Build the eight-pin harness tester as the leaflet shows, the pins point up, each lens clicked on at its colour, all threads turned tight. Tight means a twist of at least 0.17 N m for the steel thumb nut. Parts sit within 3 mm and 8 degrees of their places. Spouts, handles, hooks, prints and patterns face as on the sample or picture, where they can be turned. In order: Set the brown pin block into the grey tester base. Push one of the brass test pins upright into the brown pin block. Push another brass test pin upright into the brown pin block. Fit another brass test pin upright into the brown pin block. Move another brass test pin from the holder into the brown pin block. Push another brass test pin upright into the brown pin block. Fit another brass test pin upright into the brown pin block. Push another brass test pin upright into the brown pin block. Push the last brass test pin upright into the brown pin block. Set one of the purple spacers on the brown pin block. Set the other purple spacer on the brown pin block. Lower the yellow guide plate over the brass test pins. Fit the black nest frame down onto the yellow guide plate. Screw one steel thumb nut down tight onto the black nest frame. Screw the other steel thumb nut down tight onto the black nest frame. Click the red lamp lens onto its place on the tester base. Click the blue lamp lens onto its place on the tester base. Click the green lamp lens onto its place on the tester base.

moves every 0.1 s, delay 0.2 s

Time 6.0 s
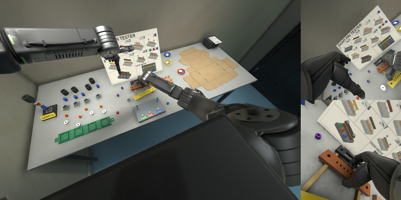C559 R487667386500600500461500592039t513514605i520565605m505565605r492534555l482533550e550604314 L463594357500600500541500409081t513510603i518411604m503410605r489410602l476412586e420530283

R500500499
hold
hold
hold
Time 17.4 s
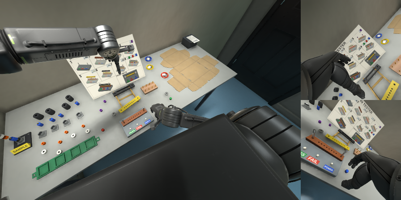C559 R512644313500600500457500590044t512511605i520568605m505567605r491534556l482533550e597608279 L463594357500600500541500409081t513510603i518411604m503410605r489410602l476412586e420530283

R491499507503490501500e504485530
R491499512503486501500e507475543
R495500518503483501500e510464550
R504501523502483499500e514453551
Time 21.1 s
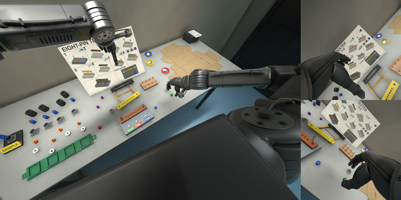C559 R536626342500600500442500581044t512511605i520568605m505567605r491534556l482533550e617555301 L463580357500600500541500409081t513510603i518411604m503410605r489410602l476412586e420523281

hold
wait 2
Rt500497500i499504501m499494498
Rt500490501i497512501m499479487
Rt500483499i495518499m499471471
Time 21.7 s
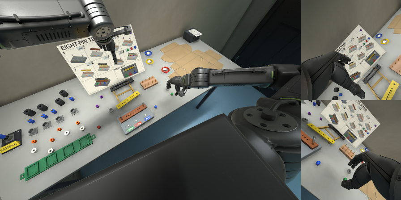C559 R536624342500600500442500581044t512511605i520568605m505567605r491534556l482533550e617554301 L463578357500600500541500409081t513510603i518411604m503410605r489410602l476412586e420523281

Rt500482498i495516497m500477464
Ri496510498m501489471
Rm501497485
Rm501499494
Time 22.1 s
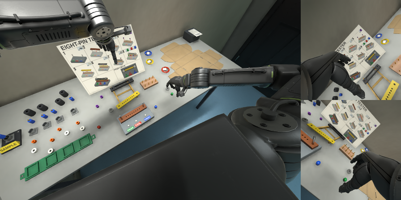C559 R536624342500600500442500581053t512496605i515584605m504539579r491534556l482533550e617554301 L463578357500600500541500409081t513510603i518411604m503410605r489410602l476412586e420523281

hold
hold
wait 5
R490501506500498500500t500505501i499495501
R480502514500496500500t500509499i499489497
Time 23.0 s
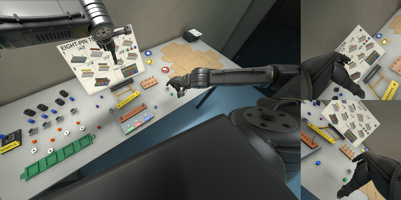C559 R536624342500600500442500581060t512490603i513589604m506536563r491534556l482533550e617554301 L463578357500600500541500409081t513510603i518411604m503410605r489410602l476412586e420523281

R466505525500491500500t501513495i500484490
R456507533500487500500t500514488i500486487
R449510538500483500500t501511488i501490490
R447512539500480500500t501511491i501490495
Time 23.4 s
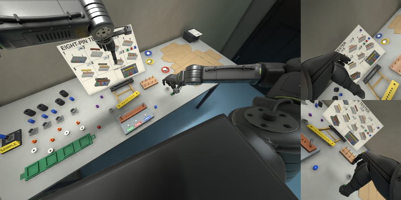C559 R528626348500600500437500577041t513501601i513574599m506536563r491534556l482533550e613558306 L463578357500600500541500409081t513510603i518411604m503410605r489410602l476412586e420523281

R447514539501479500500t501511496i501490499 L500499498
R448517538501479501500t500510499i501489500
R451523536501481501500t501511499i501490500
R456529532501484501500i501495500
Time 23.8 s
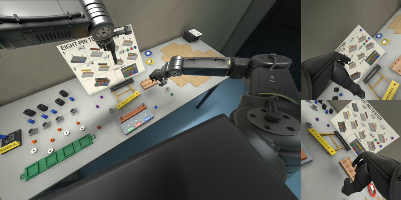C559 R511630361501600499421501561021t514515591i514561592m506536563r491534556l482533550e599565319 L463578357500600500541500409081t513510603i518411604m503410605r489410602l476412586e420523281

R468531523501489500500i501496500
R481529514502493500500t500504500i500498500
R492520505t499497500i500495499m500500499r500500499
Rt500497500i500499500r500501500
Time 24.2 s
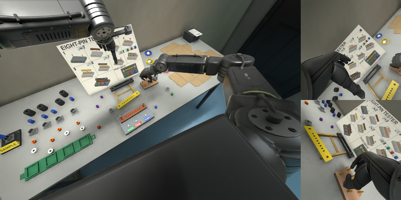C559 R497640371500600499411501545008t515524590i515554592m506536563r491534556l482533550e582572328 L463578357500600500541500409081t513510603i518411604m503410605r489410602l476412586e420522281

Rt500501500r500501500
Rt501505498i501496498r500500499l500500499
R500499499500500500500t500501500i500501500m500500501r500499500l500500501
Rt500501499i500499499l501500500
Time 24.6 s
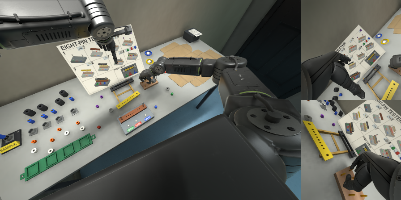C559 R496644372500600500410500544008t514524590i515552592m506536562r492534555l482533550e578574328 L463578357500600500541500409081t513510603i518411604m503410605r489410602l476412586e420522281

Rt500500501i499503501r500500501l500500501
hold
hold
hold
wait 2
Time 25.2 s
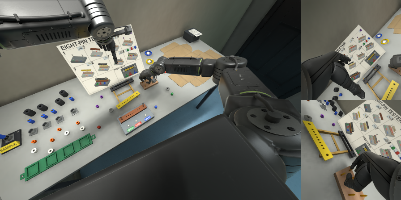C559 R496644372500600500410500544006t515526590i515553592m506536563r492534556l482533550e578574328 L463578357500600500541500409081t513510603i518411604m503410605r489410602l476412586e420522281

R499505498
R498511497
R498516497
R498517497
R499515498
R499512498
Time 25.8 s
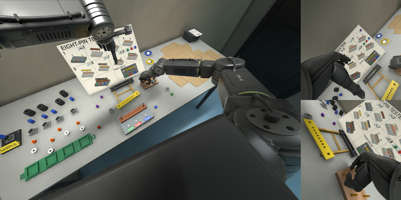C559 R496647372500600500410500544006t515526590i515553592m506536563r492534556l482533550e577576328 L463578357500600500541500409081t513510603i518411604m503410605r489410602l476412586e420522281

R500507499
hold
hold
hold
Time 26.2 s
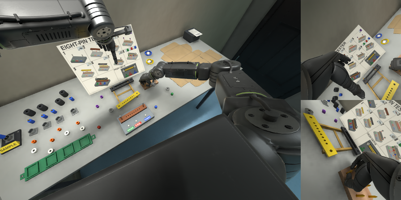C559 R496652372500600500410500544006t515526590i515553592m506536563r492534556l482533550e575578328 L463578357500600500541500409081t513510603i518411604m503410605r489410602l476412586e420522281

Rt500503500i500497500
Rt500506500i501495500
Rt500505500
Ri501495500
Rt500502500i500495500
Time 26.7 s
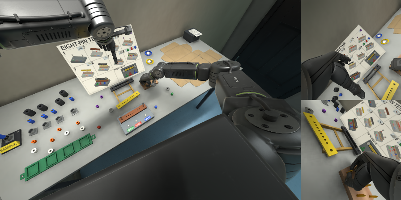C559 R496652372500600500410500544001t515529591i515549592m506536563r492534556l482533550e575578328 L463578357500600500541500409081t513510603i518411604m503410605r489410602l476412586e420522281

Rt500502500i500495500
Rt500499499i500499499
Rt501502498i501498498m500500498r500500498l501500499
R500498498t501504497i501496497m500500497l501500498
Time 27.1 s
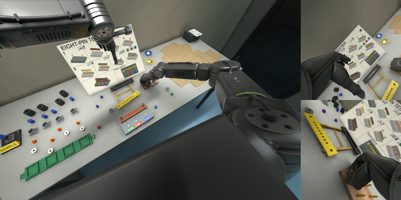C559 R495652372500600500410500544000t514531591i516545592m506536563r492534556l482533550e575578328 L463578357500600500541500409081t513510603i518411604m503410605r489410602l476412586e420522281

R499488498i501497498r500500497
R499475495500498500500t500505498i500496498m500500497l501500498
R497461484500494501500m500500497r500500498l501500498
R495454470501489502500r500500498
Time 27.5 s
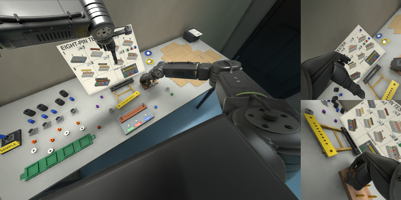C559 R495650372500600500410500544000t515531590i516545591m506536560r492534553l482533549e576578327 L463578357500600500541500409081t513510603i518411604m503410605r489410602l476412586e420522281

R493459454501484503500i501495498m500500497r500500498l500500498e521482497
R491469442501481503500r500500498l500500498e518486496
R489482434500479503500
R488491431500478503500m500500498r500500498l500500498
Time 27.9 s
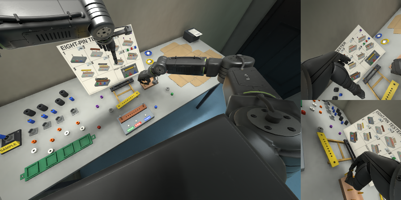C559 R494636362498600501405497531000t514532590i516545592m506536557r492534551l483533546e582572327 L463578357500600500541500409081t513510603i518411604m503410605r489410602l476412586e420523281

R488498431500479503500
R488502433500482503500
R490504443499486502500m500501498r500501498l500501499
R493505456499491502500
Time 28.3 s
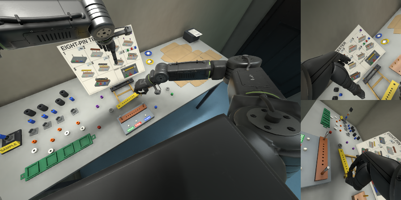C559 R490634339494600501400494507000t514532590i516545592m506537554r492533549l482533544e586571326 L463579357500600500541500409081t513510603i518411604m503410605r489410602l476412586e420523281

R496504473499495501500
hold
R499500495500499500500
Rr500501499l500501499
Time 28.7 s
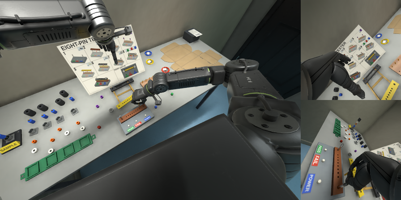C559 R488635326492600500400492497000t514532590i516545592m506537553r492534548l482534544e586574324 L463579357500600500541500409081t513510603i518411604m503410605r489410602l476412586e420523281

hold
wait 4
R501507497499500500500
R503513495498500499500
R503517495
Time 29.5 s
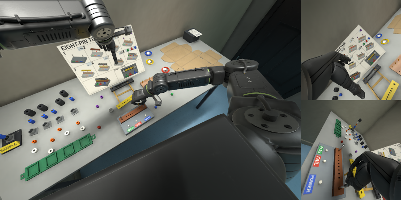C559 R488635325492600500400492496000t514532590i516545592m506538553r492535547l482535543e586575324 L463579357500600500541500409081t513510603i518411604m503410605r489410602l476412586e420523281

R501515497
R499511499
R497508500
R497505501
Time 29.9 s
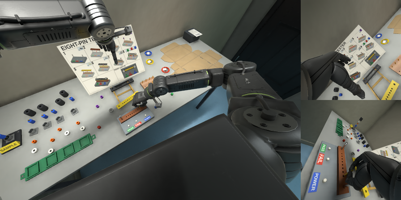C559 R489640324493600498400493497000t514532590i516545592m506538553r492535547l482535543e586577324 L463579357500600500541500409081t513510603i518411604m503410605r489410602l476412586e420523281

R497503500
R498502500
hold
R499501499
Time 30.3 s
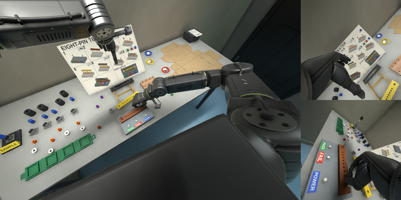C559 R488643325493600498400493496000t514532590i516545592m506538553r492535547l482535543e585578324 L463579357500600500541500409081t513510603i518411604m503410605r489410602l476412586e420523281

hold
R500501498
hold
hold
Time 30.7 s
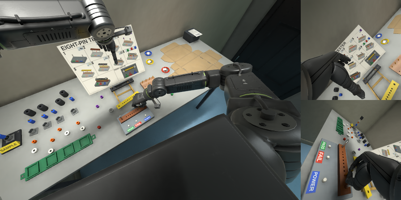C559 R488643325493600498400493497000t514532590i516545592m506538553r492535547l482535543e584578324 L463579357500600500541500409081t513510603i518411604m503410605r489410602l476412586e420523281

hold
R499502499
R499504499
hold
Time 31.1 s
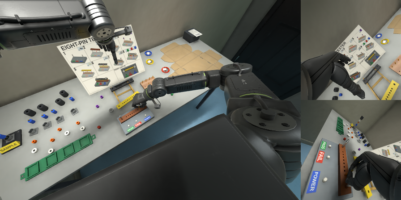C559 R488643325493600498400493496000t514532590i516545592m506538553r492535547l482535543e584578324 L463579357500600500541500409081t513510603i518411604m503410605r489410602l476412586e420523281

hold
R500501499t502504499i501495497r499501500
hold
hold
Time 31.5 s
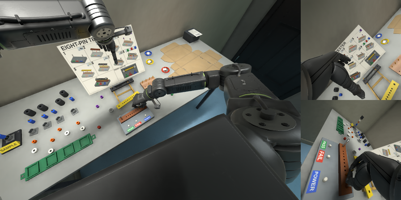C559 R488644325493600498400493497000t514532590i516545592m506538553r492535547l482535543e584579324 L463579357500600500541500409081t513510603i518411604m503410605r489410602l476412586e420523281

Rt501503499i500497498
Rt500501500i500499500
Rt500499500i500501500
Ri500502500
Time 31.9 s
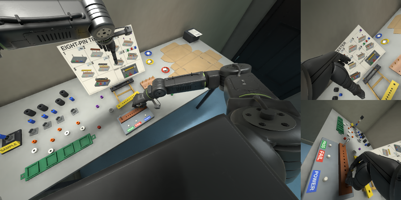C559 R488644325493600498400493497000t515531590i516544591m506538553r491536547l482535543e584579324 L463579357500600500541500409081t513510603i518411604m503410605r489410602l476412586e420523281

Rt500498500i500502500
Rt500497500i500503500
Rt500495500i500504500
Rt500497500i499505500m500499502r500500501l500500501
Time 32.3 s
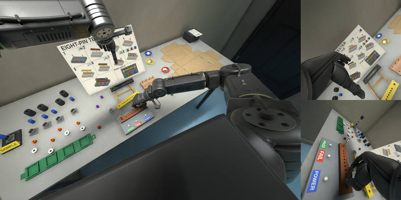C559 R488645325493600498400493497000t515530590i516547591m506537553r491536547l482535543e584579324 L463579357500600500541500409081t513510603i518411604m503410605r489410602l476412586e420523281

Rt500499500m500500505r500500503l501497503
Rm500500506r500499503l500499503
R499498498m500500505r500498505l501498505
R500491498m499500505r500499503
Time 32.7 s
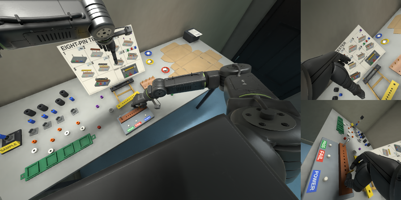C559 R488645325493600498400493497005t514527590i515552591m506537556r491536549l482534544e584579324 L463579357500600500541500409081t513510603i518411604m503410605r489410602l476412586e420523281

R500483498r500501503
R505481499r500500502e506488502
R509485500501500500500l500500501e509487501
R510492500501500501500m500500501r500500501l500500501
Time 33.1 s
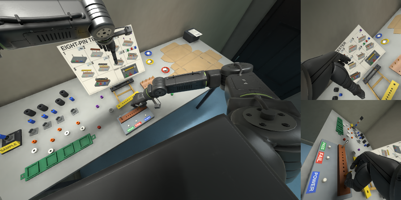C559 R488641325493600498400493497005t514527590i515552592m505537561r491535553l482533548e585578324 L463579357500600500541500409081t513510603i518411604m503410605r489410602l476412586e420523281

R508499499501500501500r500500501l500500501
R505504499r500500501
R502507499
R500508499
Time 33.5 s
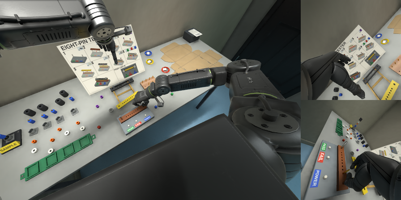C559 R491639325492600499400492496005t514527590i515552592m505537562r491535554l482533549e588574324 L463578357500600500541500409081t513510603i518411604m503410605r489410602l476412586e420523281

R499508498r500499501
R499510498
R499511499i500501501
R499509499
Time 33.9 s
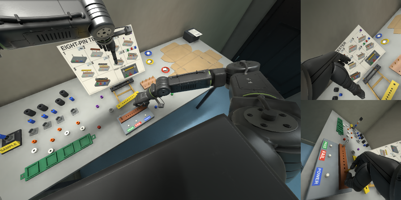C559 R491641325492600499400492496005t514527590i515551591m505537562r491534555l482533550e588575323 L463578357500600500541500409081t513510603i518411604m503410605r489410602l476412586e420523281

Ri499502501
hold
hold
R500490499
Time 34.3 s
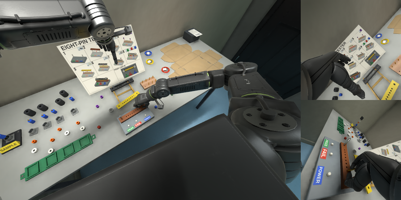C559 R491644325492600499400492496005t514527590i515552591m505537562r491533556l482533550e587577323 L463578357500600500541500409081t513510603i518411604m503410605r489410602l476412586e420523281

R499478501i499502501
R497465512501500498500
R494460524501500496500i500499500
R491465538500500495500
